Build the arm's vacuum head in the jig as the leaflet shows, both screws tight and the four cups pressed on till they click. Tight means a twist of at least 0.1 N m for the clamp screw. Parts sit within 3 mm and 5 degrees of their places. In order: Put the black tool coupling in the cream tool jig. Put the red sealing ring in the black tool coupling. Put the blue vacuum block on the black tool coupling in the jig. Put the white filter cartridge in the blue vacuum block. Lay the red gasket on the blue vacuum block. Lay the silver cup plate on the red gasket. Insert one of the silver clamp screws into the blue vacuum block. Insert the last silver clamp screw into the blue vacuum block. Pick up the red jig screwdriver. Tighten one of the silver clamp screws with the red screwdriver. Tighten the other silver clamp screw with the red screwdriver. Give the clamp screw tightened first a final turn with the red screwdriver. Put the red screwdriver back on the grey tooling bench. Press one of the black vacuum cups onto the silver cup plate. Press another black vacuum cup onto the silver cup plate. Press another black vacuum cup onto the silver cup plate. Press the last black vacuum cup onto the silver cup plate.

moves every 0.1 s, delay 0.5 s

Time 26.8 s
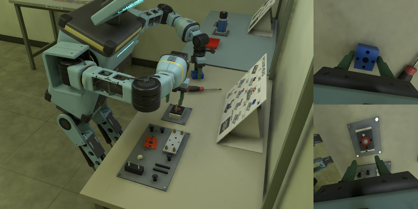C535 R522690519494600500596506472062e492633446 L564711629500600500513500401054e513638684

R476506457501494505500e463503475
R479514462
R484522470500499502500
R491523482
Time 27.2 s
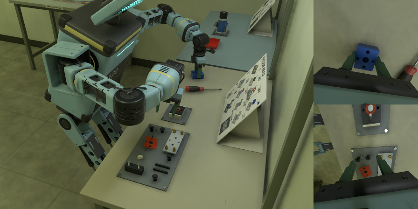C535 R511691500485599502597515481062e477634431 L565711630500600500513500401054e513638684

R496518493
R499510499
hold
hold
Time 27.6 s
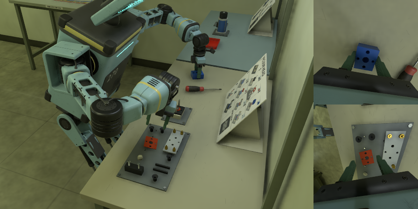C535 R502696482479598502597521488062e462637421 L565711630500600500513500401054e513638684

hold
L500490500
L500479499500501500500
L498464495500506500500
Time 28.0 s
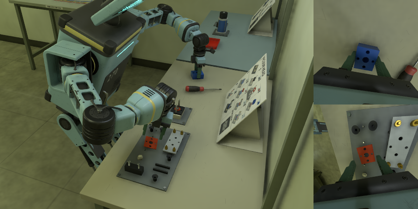C535 R500702479478598502597522488062e461639421 L565711630500600500513500401054e513638684

L496454489500513500500
L492457478500522500500
L487467467500530500500e516493488
L484480459500533501500e522493483
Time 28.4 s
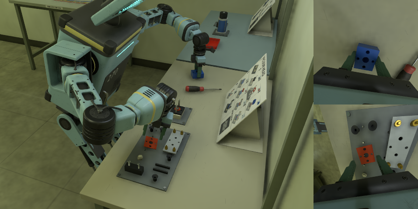C535 R500702479478598502597522488062e461639421 L565707630500600500513500401054e512637684

L483489455500534501500e525495480
L482495454500534500500e527498476
L482496454500533500500e528498472
L482496455500533500500e527498471
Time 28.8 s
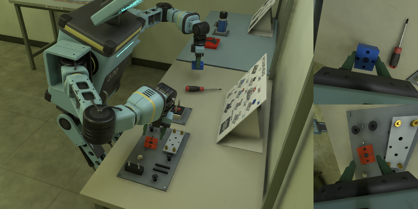C535 R500702479478598502597522488062e461639421 L561690621501600500482500402054e515634682

L482496454500534500500e527498468
L482498454500534500500e527498463
L482497454499533500500e525497460
L482497454499533501500e523498458
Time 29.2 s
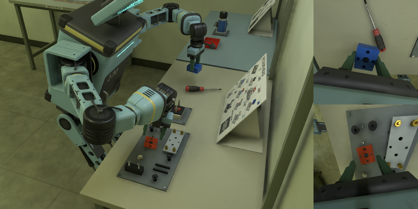C535 R500702479478597502597522488062e461640421 L554687601500600500436500423054e527633672

L482496455500533501500e521498456
L482497455500533500500e518498453
L481498454500532500500e515498452
L481497452499527500500e512498448
